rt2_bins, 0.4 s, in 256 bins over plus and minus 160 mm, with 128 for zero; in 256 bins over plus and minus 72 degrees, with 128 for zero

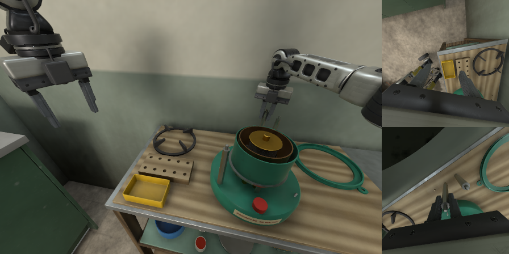R 569 -390 156, 0 0 -100, -66 -75 0, 17. L 449 196 291, 0 0 -100, 71 -70 0, 68. Base. Camera 127 -14 453, 81 -14 -58, -17 -99 0

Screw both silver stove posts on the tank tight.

0 78 114 164 128 128 145 233 113 64 120 128 128 212 186 128 128 128
